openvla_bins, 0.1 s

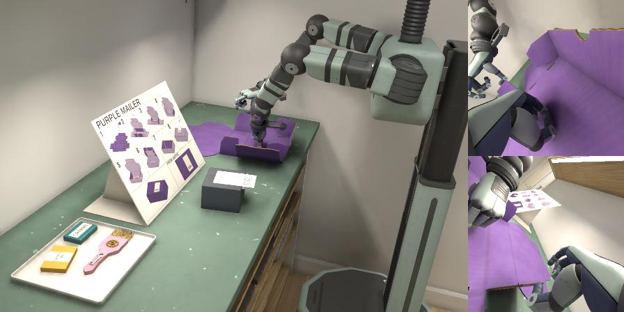R 30 -170 1903, -45 88 18, -73 -24 -64, 25, tips 15 15 89, 13 69 91, 5 37 63, -8 34 55. L 95 -33 1793, -7 91 42, -6 41 -91, 0, tips 14 -34 89, 17 -41 90, 5 -38 53, -9 -36 47. Base. Camera 699, 7 -91 -41

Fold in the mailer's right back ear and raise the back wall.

126 130 120 125 122 127 91 128 127 128 128 128 128 128 128 128 128 128 128 127 128 128 128 128 128 0 128 128 128 128 128 128 128 128 128 128 128 128 128 128 128
